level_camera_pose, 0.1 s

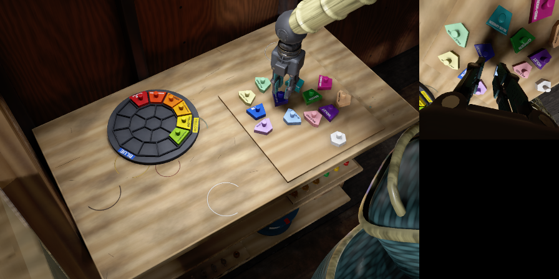R 183 1086 968, 0 100 0, 84 0 -54, 28. Base. Camera 1188, -3 81 58, 100 4 0
R546771492500600500584500446028 B500500500

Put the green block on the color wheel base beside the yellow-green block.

R557772496500600500589500454028
